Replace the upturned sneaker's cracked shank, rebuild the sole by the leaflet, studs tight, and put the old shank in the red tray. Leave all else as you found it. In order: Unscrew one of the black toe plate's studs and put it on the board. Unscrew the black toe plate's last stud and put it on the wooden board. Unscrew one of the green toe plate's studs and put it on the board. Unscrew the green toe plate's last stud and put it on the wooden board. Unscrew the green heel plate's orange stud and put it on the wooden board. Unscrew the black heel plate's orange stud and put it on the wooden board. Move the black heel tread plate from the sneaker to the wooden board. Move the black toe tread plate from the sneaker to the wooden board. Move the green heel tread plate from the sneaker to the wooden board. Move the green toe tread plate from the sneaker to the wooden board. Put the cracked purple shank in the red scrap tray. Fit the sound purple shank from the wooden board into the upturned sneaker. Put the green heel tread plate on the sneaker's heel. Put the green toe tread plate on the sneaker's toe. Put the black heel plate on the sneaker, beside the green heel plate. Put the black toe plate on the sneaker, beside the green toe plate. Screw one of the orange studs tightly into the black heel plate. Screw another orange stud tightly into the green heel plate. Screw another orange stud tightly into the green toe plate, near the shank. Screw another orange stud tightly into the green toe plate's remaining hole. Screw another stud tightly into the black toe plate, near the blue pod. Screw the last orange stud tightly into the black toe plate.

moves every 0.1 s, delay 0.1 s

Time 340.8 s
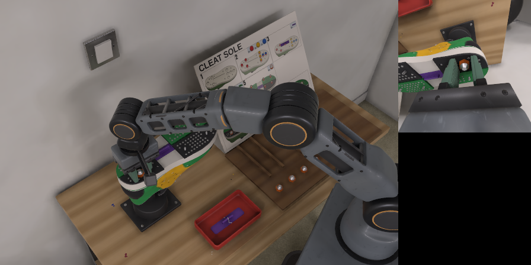C550 R460729403500600500425500434027e540655385

R500500500500446500500
R500500500500445500500
R501500500500445500500
R501500500500446500500
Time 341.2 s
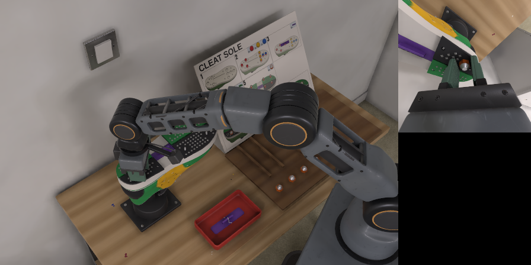C550 R460729403500600500500500400027e540655385

R500500500500446500500
R500500500500446500500
R500500500501449500473
R500500501501469500500
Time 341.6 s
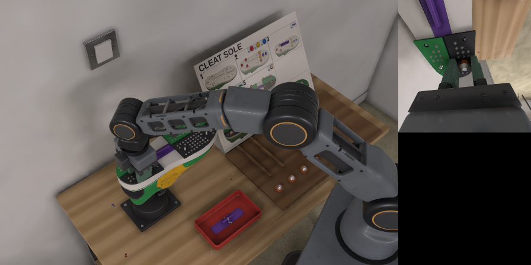C550 R460729403500600500573500432027e540655385

R500499500500490500500
hold
R500500500
hold
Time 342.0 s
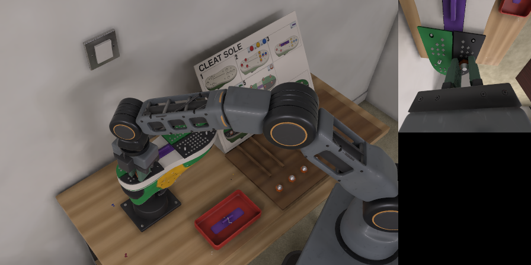C550 R460729403500600500584500446018e540655385

R500500500500504500500
R500500500500524500500
R500500500500545500500
R500500500500554500500
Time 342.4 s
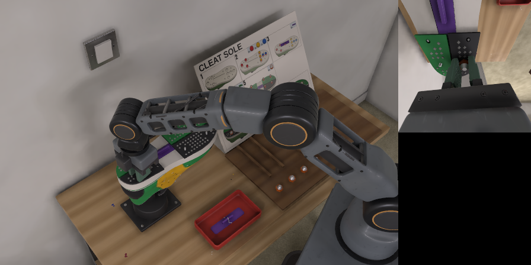C550 R460729403500600500568500427018e540655385

R500500500500555500500
R500500500500556500500
R500500500500556500500
R500500500500556501500
